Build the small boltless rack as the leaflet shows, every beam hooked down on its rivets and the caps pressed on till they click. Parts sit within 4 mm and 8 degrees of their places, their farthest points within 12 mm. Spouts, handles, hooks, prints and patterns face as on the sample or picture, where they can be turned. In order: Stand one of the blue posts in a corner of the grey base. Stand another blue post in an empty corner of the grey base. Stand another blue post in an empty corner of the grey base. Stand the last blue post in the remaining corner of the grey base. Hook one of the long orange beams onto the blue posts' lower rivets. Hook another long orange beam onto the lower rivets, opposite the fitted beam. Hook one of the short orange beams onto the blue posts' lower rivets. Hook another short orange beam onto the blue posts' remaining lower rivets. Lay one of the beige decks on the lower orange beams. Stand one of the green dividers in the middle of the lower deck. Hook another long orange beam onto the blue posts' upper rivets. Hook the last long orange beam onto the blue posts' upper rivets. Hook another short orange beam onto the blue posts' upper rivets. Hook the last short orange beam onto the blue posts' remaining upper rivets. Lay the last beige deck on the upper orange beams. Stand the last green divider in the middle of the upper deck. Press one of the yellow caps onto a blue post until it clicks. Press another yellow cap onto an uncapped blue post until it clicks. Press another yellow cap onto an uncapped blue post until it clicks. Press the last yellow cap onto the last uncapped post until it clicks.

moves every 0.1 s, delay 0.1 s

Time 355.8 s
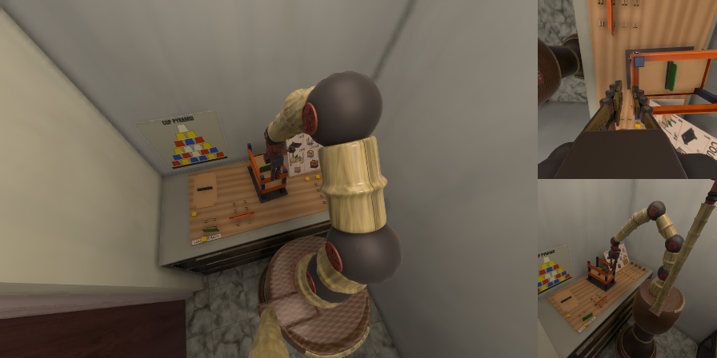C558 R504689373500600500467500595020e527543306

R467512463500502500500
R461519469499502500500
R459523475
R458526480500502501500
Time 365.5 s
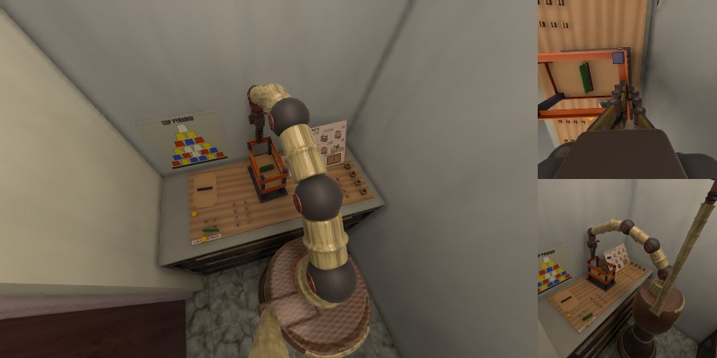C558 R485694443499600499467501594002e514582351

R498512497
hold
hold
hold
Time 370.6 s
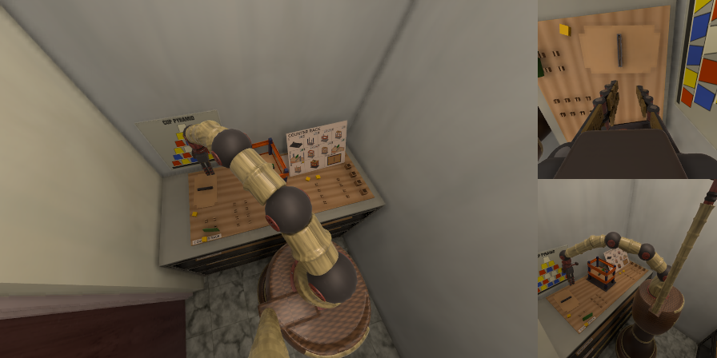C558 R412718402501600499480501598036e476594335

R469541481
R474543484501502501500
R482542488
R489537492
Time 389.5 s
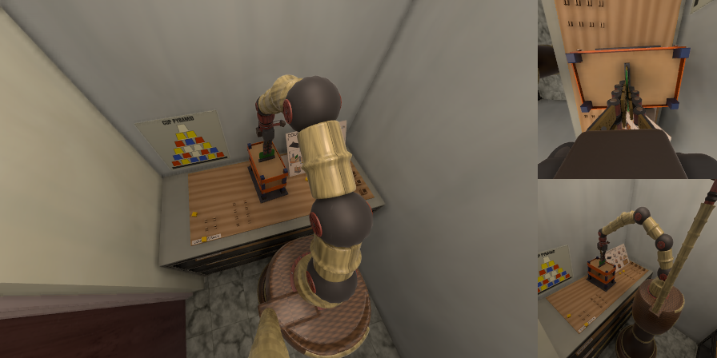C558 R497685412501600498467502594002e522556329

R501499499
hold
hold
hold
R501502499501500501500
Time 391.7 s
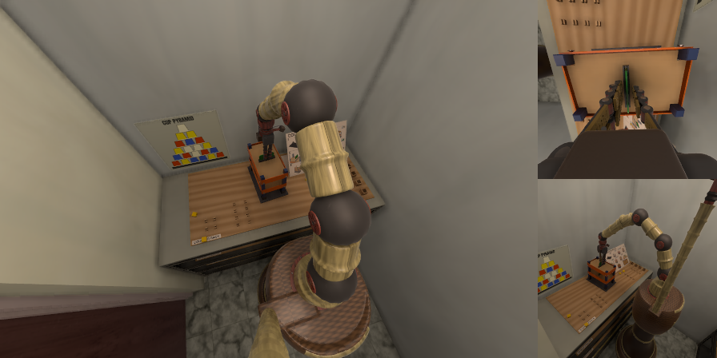C558 R497692412500600500467500594020e522559331

R502494498
R502490499
R502481500500500500522
R503471500500501500500
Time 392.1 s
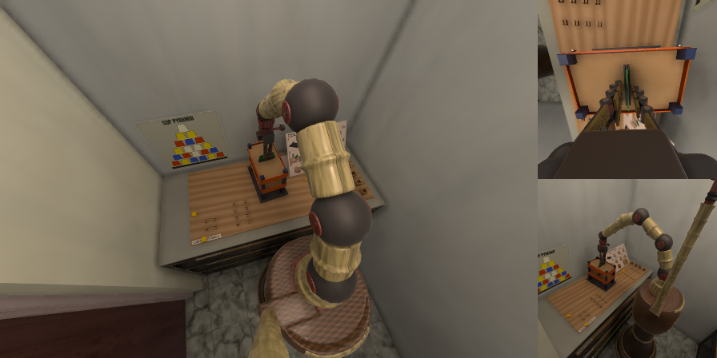C558 R497689412500600500467500594020e522557329

R511468500500503501500
R524474499500507501500
R538488499500512500500
R547502501500515500500
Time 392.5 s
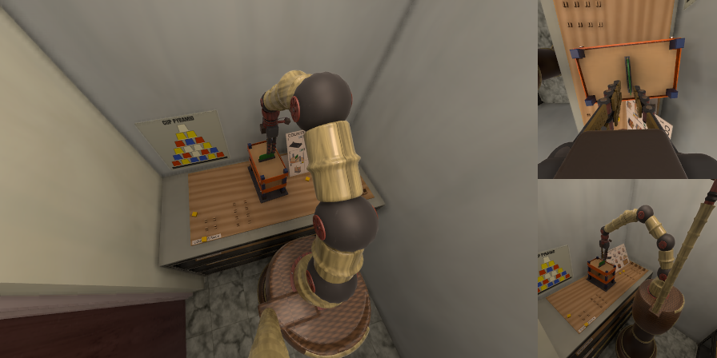C558 R505679412499600500476499597033e527552325

R551513501499516500500
R552519500499517499500
R550522500500517499500
R549525500500516499500
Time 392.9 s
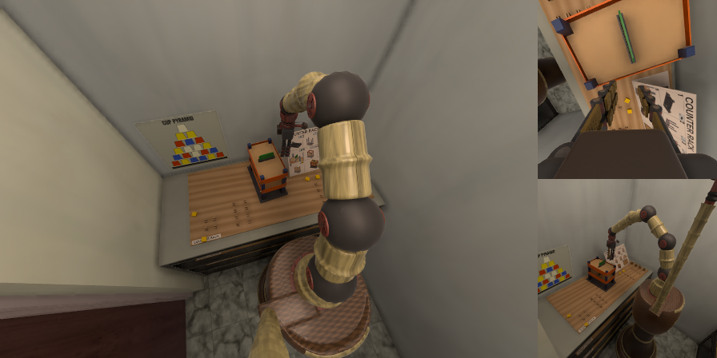C558 R525687412499600499500501600042e535554328

R547526500500515499500
R545529499500515499500
R542532500501514500500
R540535500501513500500
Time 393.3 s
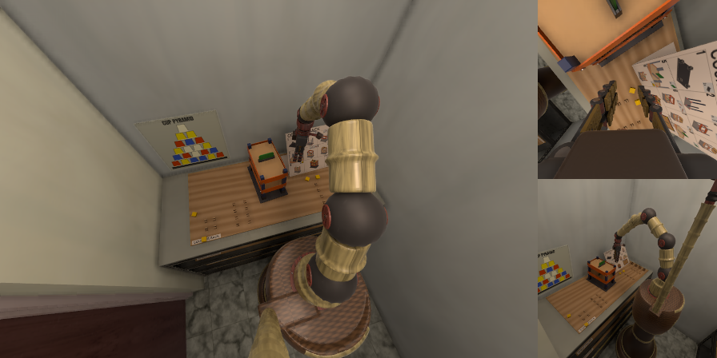C558 R544699413499600499522501598042e544560334

R536538500500512499500
R532542499500511499500
R527544499501509499500
R523546499501507499500
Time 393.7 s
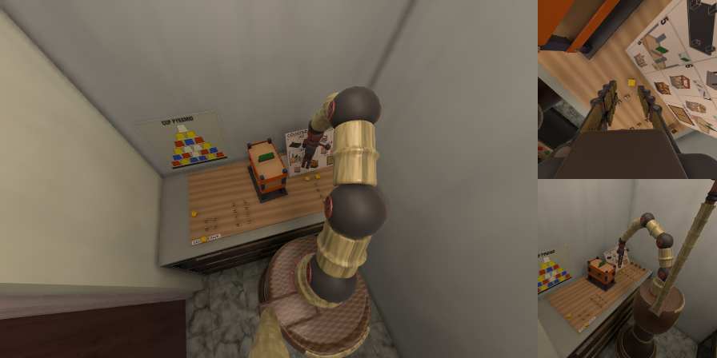C558 R557715413499600499536501593042e549568340

R518549498500506499500
R513550499500505499500
R509547499501503499500
R504542499501502500500
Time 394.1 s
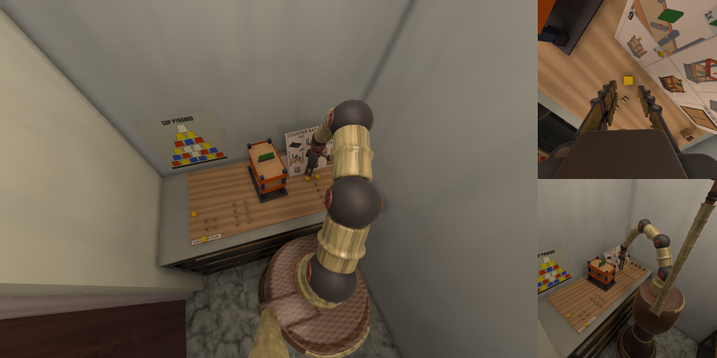C558 R564735413499600498543502590042e555582348

R501532498
R500521498
R500510499
hold
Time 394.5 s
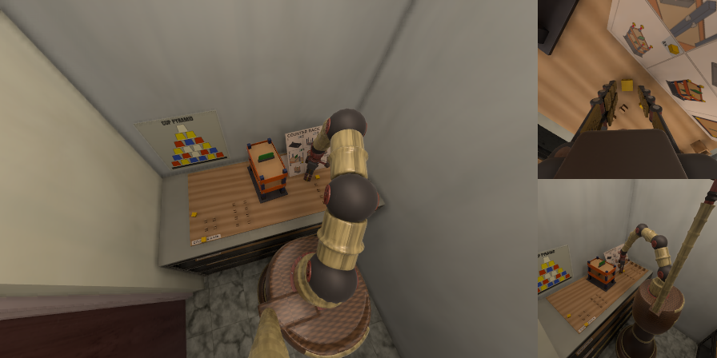C558 R565749413499600499545501590042e557593353

hold
hold
hold
R499498499
R497498499
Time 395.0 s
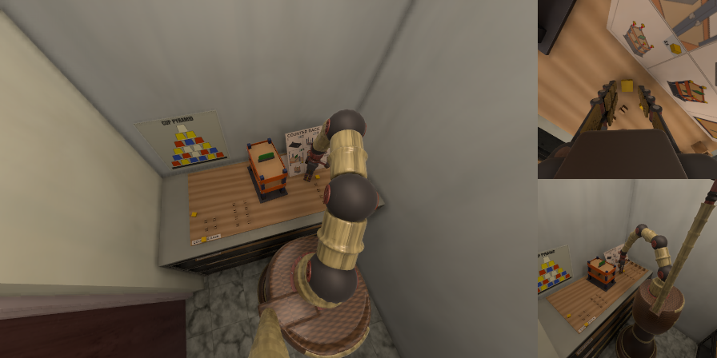C558 R565749413499600499544501590042e557593353

hold
hold
hold
R499501499
R498504499501500499500
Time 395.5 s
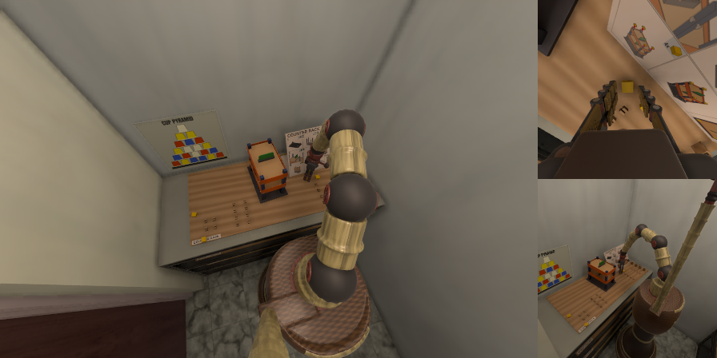C558 R565749413499600499544501590042e556593353

R498509499
R498512499500500499460
R499511499500500500460
R499507499500500500460
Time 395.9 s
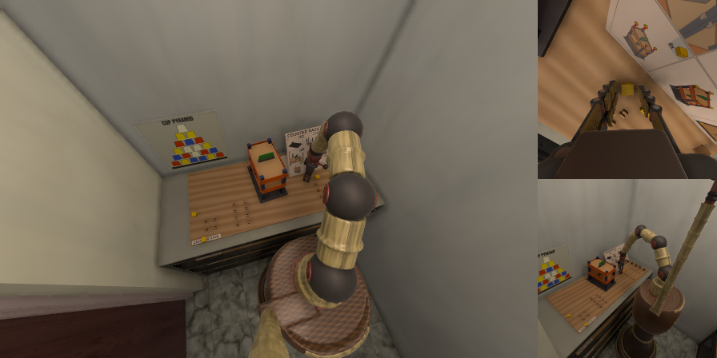C558 R564753413500600500544500590042e556596355

hold
R499500498500500500464
Re499501505
hold
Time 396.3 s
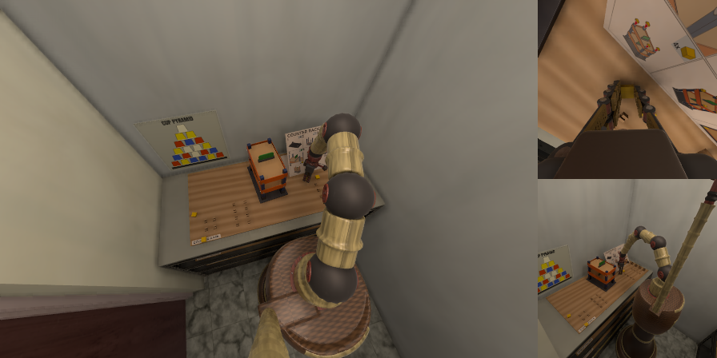C558 R564755413500600499544500590026e556598355

hold
hold
R499493499
R499486499
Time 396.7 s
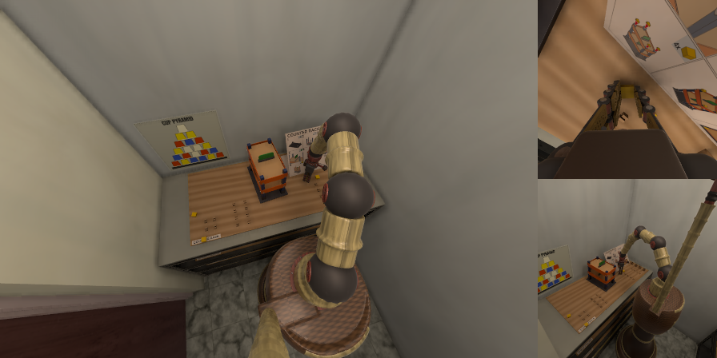C558 R564755413500600499544501590025e556597356

R499474500
R497465500500501500500
R492455502500503500500
R487451505500504500500
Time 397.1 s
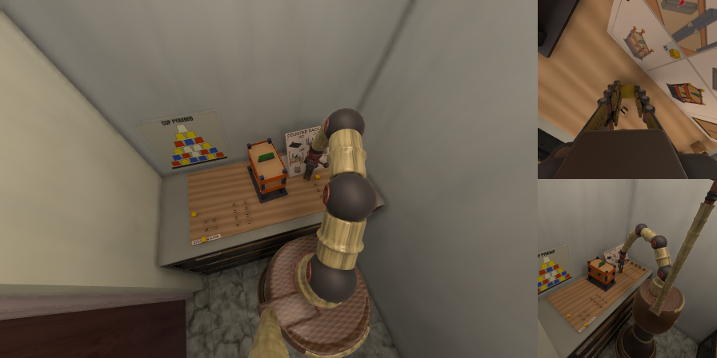C558 R563744414500600500545500589025e554587351

R482450508500506500500
R477451511499508500500
R473454513499509500500
R470456514499510501500
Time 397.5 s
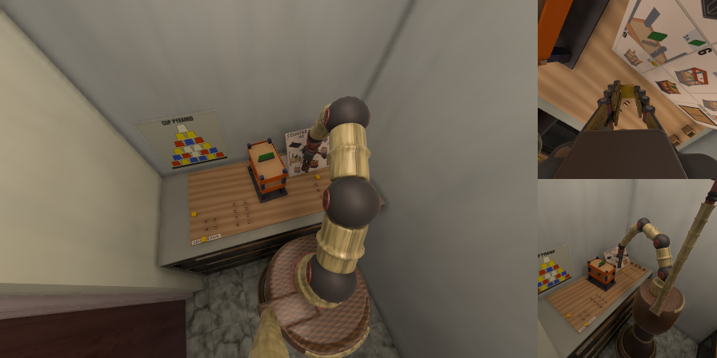C558 R557727417500600500552500585025e550578348

R468458515500511501500
R467460516500512501500
R465461516500512500500
R463464517500512500500
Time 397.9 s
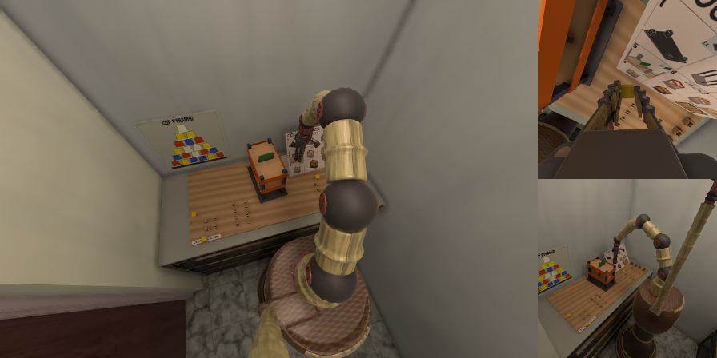C558 R542708425500600499567500575025e541569344

R462465518500513501500
R462466518500513501500
R462467518500513501500
R461468518500513501500
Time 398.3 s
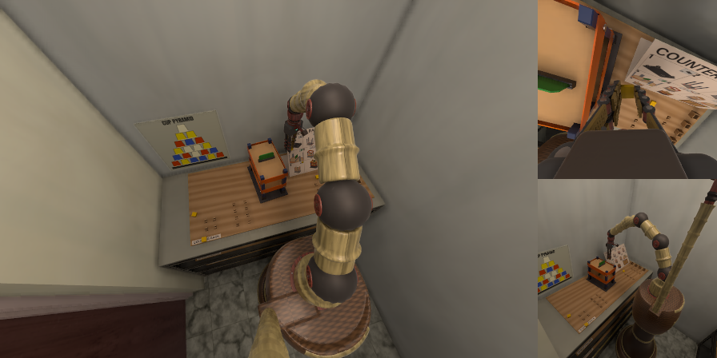C558 R529695431500600499578501563025e536568343

R460470519500514501500
R459473520500514500500
R461481519500514500500
R465492517500513501500
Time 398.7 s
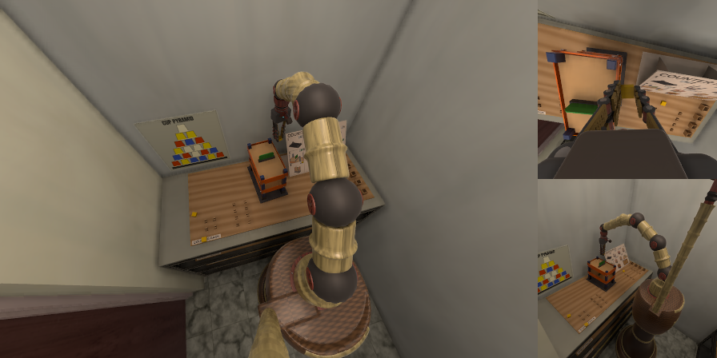C558 R512683440500600499589501546025e528570345

R476506511500509501500
R487515506501505501500
R496517501
R501511499
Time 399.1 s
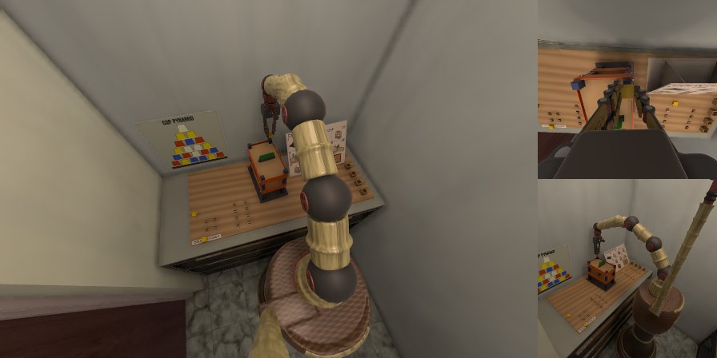C558 R501686445499600499594501533025e523577349

R502505498
hold
hold
hold
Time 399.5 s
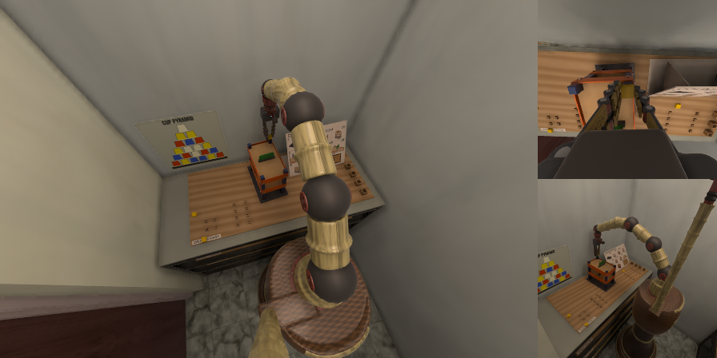C558 R501688445499600499594501533025e523577350

hold
R502498499
R503498498
R503498498
hold
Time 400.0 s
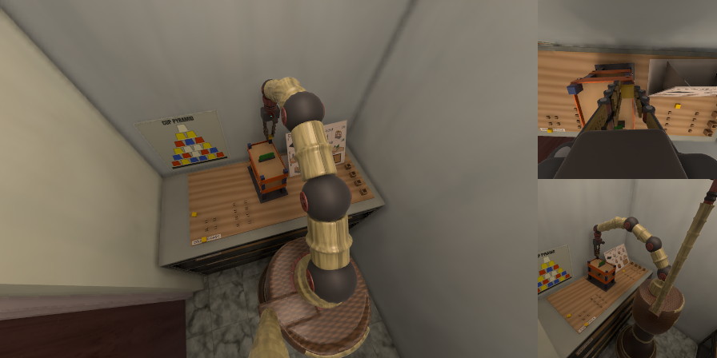C558 R501688445499600499594501533025e523577350

hold
hold
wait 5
R502501498503500501500
R502504498505500502500
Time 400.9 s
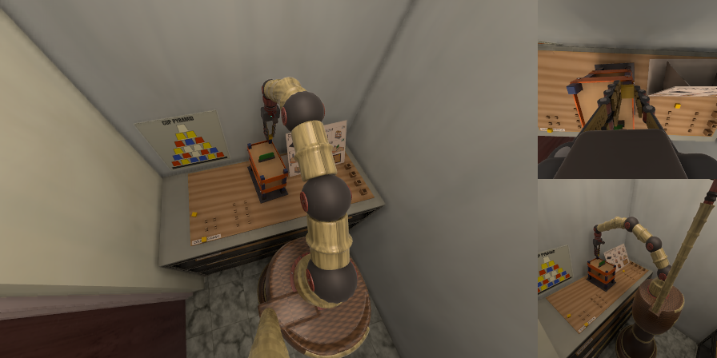C558 R501688445499600499594501533025e523577350

R502506498
R501506498502500500500
R501508499501500500500
R501509499
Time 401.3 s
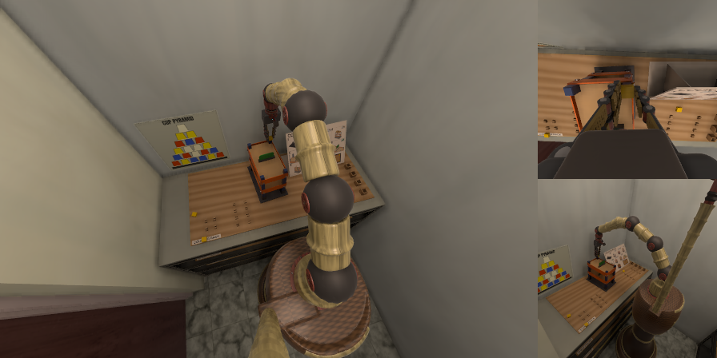C558 R501691445497600504594501533025e524576349

R502510499
R502513498
R502514498
R501513499
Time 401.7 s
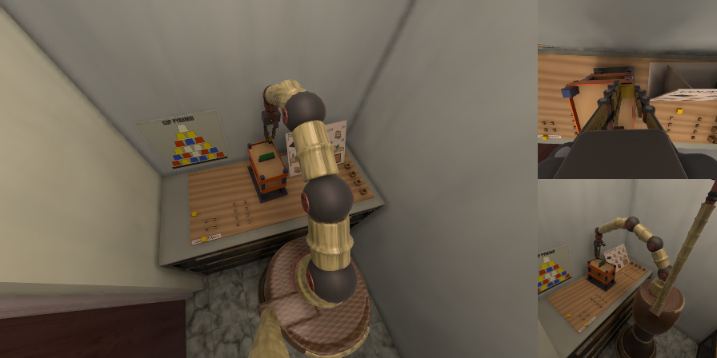C558 R501692446497600505594501533025e523577351

R501509498
R501504498
R502499498
R502495497
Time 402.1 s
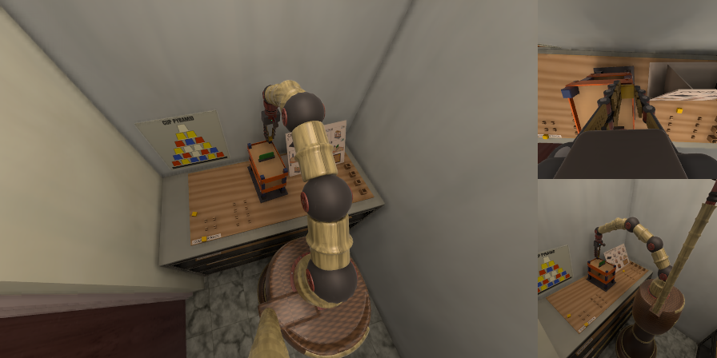C558 R501692447498600504594501533025e523578351

R502494497
hold
R501494498
hold
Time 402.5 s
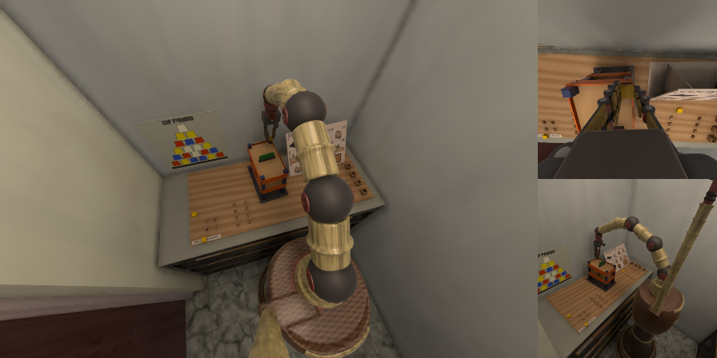C558 R502692445498600504594501533025e524576348

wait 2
R502497499
R502498499500500500517
R501499499
hold
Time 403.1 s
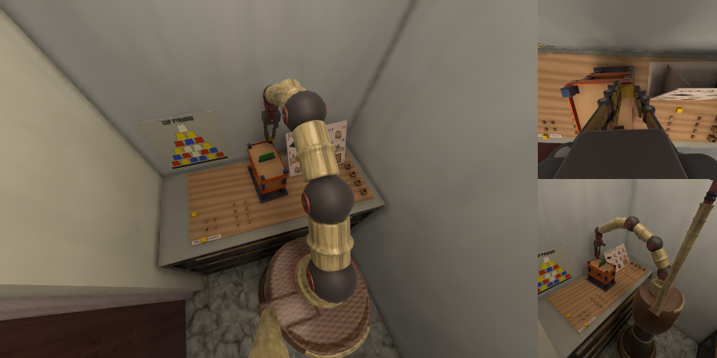C558 R502692445498600504594501533025e524576348

R501498499
hold
hold
hold
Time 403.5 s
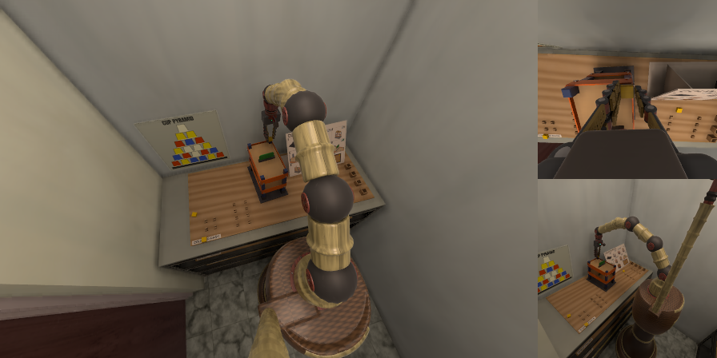C558 R501692445498600504594501533033e524576349

hold
R501498499
R501493499
R502485498
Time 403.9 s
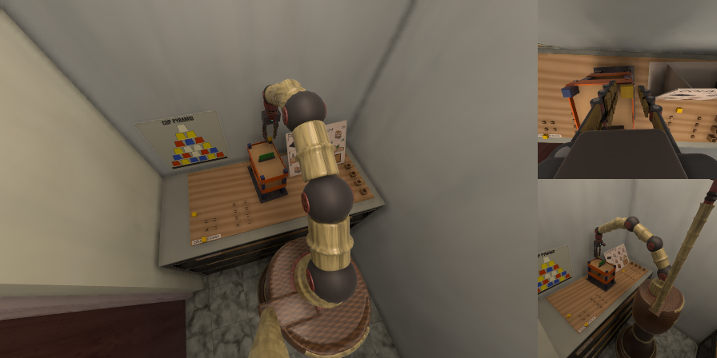C558 R501692445498600504594501533042e524576349

R505475497
R510468495
R523474491499501500500
R536488486
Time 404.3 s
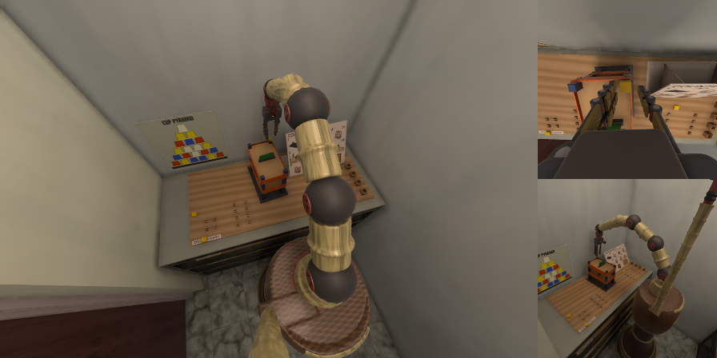C558 R503684444498600504594501533042e525571346

R546505484499502500500
R549514484499502500500
R549523483499502499500
R548526483499502499500
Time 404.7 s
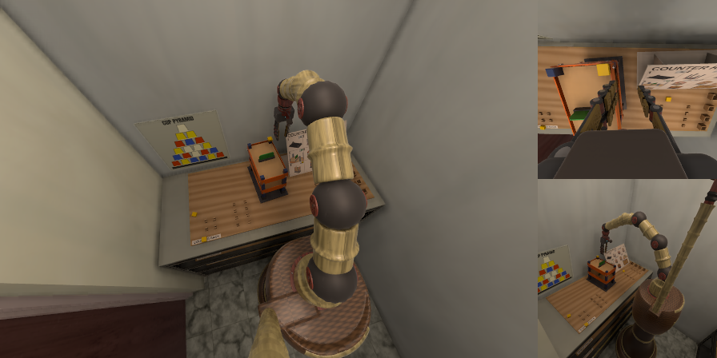C558 R522685438498600503595501531042e535566343

R546528482499502499500
R544528484499502499500
R543530484499502499500
R543531484499502499500
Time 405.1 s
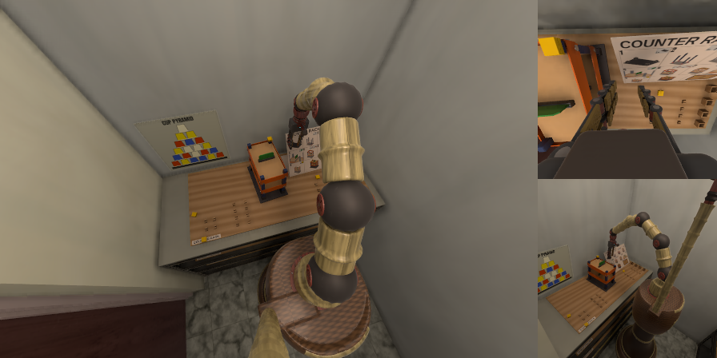C558 R539696432498600502596501528042e541568343

R543532483500502499500
R542532484500502499500
R540534484500502499500
R539535485499502499500
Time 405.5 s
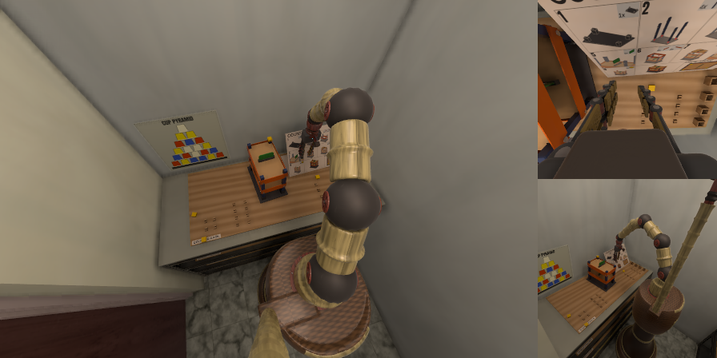C558 R557710426499600501597501525042e550572345

R537538486
R535539487500502499500
R532541487
R528542488500501499500
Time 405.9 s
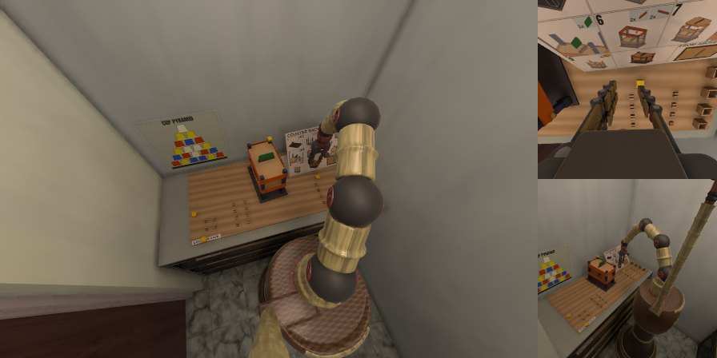C558 R572726421499600500597501523042e559581349

R521541491
R514536494
R506526497501501499500
R502516497
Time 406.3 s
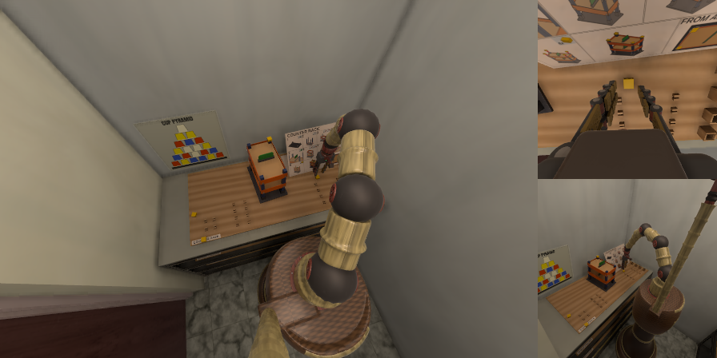C558 R582746417499600499598501522042e566595353

R500506498
hold
hold
hold
